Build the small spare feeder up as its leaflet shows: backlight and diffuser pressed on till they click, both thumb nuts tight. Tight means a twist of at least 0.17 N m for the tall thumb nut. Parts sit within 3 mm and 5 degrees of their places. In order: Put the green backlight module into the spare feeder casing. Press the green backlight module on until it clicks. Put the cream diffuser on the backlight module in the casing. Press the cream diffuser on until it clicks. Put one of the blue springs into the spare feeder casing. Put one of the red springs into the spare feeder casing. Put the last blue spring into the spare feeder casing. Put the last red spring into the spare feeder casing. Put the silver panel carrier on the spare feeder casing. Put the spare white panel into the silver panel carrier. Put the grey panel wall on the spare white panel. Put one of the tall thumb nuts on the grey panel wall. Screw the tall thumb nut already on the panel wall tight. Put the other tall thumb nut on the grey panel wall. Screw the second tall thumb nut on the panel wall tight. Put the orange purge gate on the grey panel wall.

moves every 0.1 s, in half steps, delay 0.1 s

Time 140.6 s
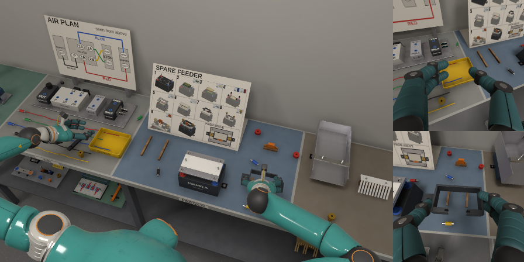C549 R550756413522568570597491478088t500443646i512544647m488552646e588698321 L388749471551557564578500437038t500528646i512473647m488473647e324688372

R399474542502500501500e460502615
R401476542502502501500i500501500e450500612
R401478540
R399476542t500503500m500495501
R399480542502500501500
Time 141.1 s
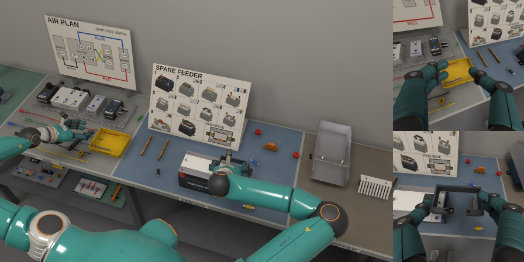C549 R521749426523567570597492477088t500443645i512545647m488552646e572700356 L388748471551557564578500437038t500528646i512473647m488473647e324688372

R401486540502502501500
R416504534t500504501i500499500m500494500
R440528525t500506501e445514550
R469540513t500507501i500498500
R488538505t500505500m500494500
